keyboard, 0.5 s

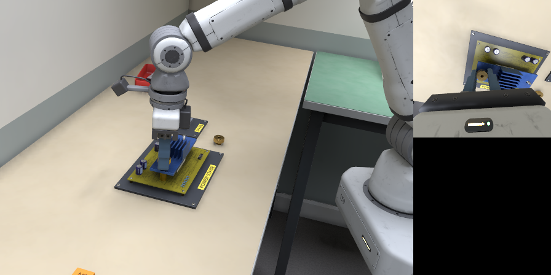R -39 475 769, 0 100 0, -4 0 100, 24. Base. Camera 540, 5 48 88, 100 -9 0

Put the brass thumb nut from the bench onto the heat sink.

> i1 e65 x24
